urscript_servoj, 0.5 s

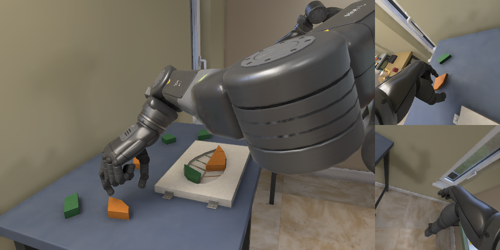R joints 121 110 -109 134 -112 74 -143, 313 -429 1069, 0 0 -100, 98 -17 0, 96, tips 15 -12 123, 21 106 124, 4 106 125, -13 107 122, -28 104 102. L joints 44 67 -60 111 31 -87 97, 437 415 910, 2 2 -100, -60 -80 -2, 31, tips 15 -15 124, 15 -79 125, 6 -44 74, -10 -40 66, -21 -39 59. Torso joints 361. Camera 84 748 1201, 49 -81 -33, -86 -51 -3
servoj([2.1148, 1.9126, -1.9045, 2.3441, -1.9531, 1.2912, -2.5001]) # right
rq_move(0) # right
set_thumb([0.015, -0.012, 0.123]) # right
set_index([0.021, 0.106, 0.124]) # right
set_middle([0.004, 0.106, 0.125]) # right
set_ring([-0.013, 0.107, 0.122]) # right
set_little([-0.028, 0.104, 0.102]) # right
servoj([0.7685, 1.1622, -1.0455, 1.9286, 0.5428, -1.5215, 1.6926]) # left
rq_move(172) # left
set_thumb([0.015, -0.015, 0.124]) # left
set_index([0.015, -0.079, 0.125]) # left
set_middle([0.006, -0.044, 0.074]) # left
set_ring([-0.010, -0.040, 0.066]) # left
set_little([-0.021, -0.039, 0.059]) # left
set_torso([0.361])

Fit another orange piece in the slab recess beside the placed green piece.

servoj([0.7531, 1.1651, -1.0329, 1.8425, 0.5390, -1.4850, 1.7011]) # left
set_index([0.015, -0.079, 0.126]) # left
set_little([-0.022, -0.039, 0.059]) # left
